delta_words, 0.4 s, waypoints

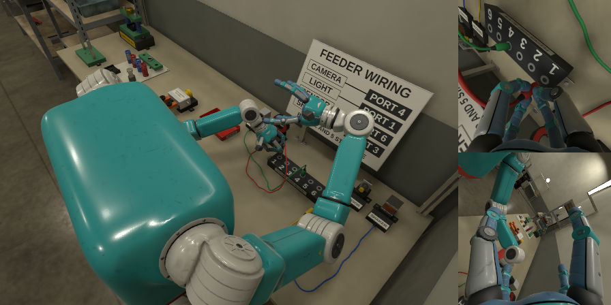R 142 486 620, -84 7 53, 50 -24 83, 126, tips 0 -73 123, 72 0 123, 0 72 123, -72 0 123. L 201 819 744, 59 79 -14, -74 47 -47, 7, tips 0 5 122, 17 0 122, 0 -16 122, -5 0 123. Base. Camera 902, 0 75 66, 100 -1 0

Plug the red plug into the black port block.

R right 0 L right 1 down 4 away 2 tipnear 2 ccw 3 tipleft 3 close 7t500487491i480501489m501518491r523500483 B500500500
